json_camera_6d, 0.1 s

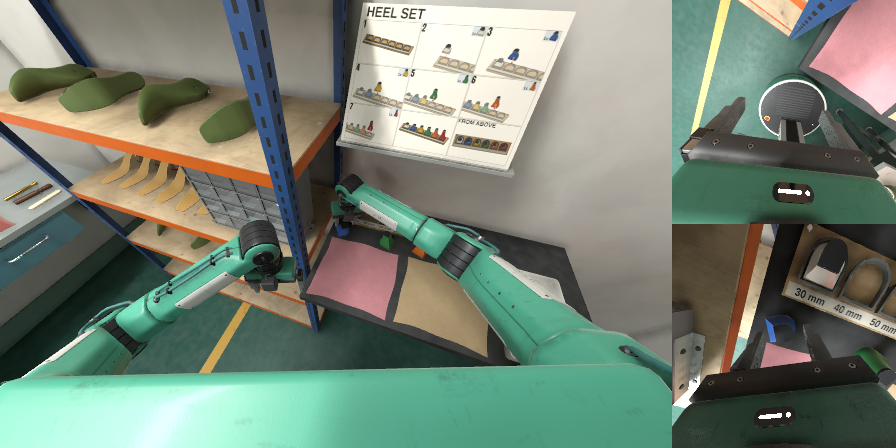R 36 -7 885, -4 51 86, 98 -14 13, 56. L -152 172 607, 0 65 76, 100 -1 1, 110. Base. Camera 729, 0 -65 -76
{"right": {"position": [0.036, -0.007, 0.885], "rotation": [-0.188, -0.850, 0.493, 0.981, -0.143, 0.129], "gripper": 0.056}, "left": {"position": [-0.152, 0.172, 0.607], "rotation": [-0.019, -0.761, 0.648, 1.000, -0.015, 0.013], "gripper": 0.110}, "base": [0.000, 0.000, 0.000]}

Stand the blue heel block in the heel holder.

{"right": {"position": [0.035, 0.005, 0.897], "rotation": [-0.188, -0.850, 0.492, 0.981, -0.142, 0.129], "gripper": 0.056}, "left": {"position": [-0.153, 0.172, 0.607], "rotation": [-0.019, -0.762, 0.648, 1.000, -0.014, 0.013], "gripper": 0.110}, "base": [0.000, 0.000, 0.000]}
